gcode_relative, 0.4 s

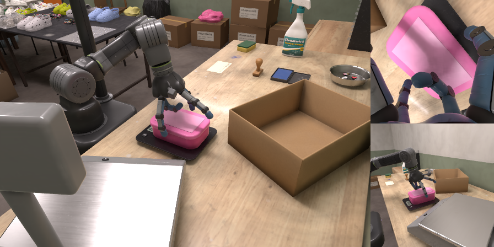R 423 53 959, 26 0 -97, -97 1 -26, 78, tips 0 -114 128, 76 0 147, 0 -20 94, -77 0 147. Camera 820 -499 1424, -46 67 -58, 85 53 -5

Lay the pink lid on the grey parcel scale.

G91 G1 X-0.2 Y0.2 Z-0.6 A0.0 B0.0 C0.0 S77.7
M100 (index) -6.1 0.0 0.1
M100 (ring) 5.5 0.0 0.5
